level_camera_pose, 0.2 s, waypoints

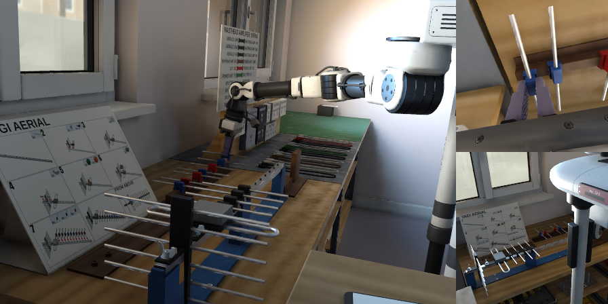R 15 340 1581, -16 99 5, -32 0 -95, 13. Base. Camera 410, 1 21 98, 100 -6 0
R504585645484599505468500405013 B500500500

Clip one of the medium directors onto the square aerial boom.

R504578639484599503481500402000 B499500500
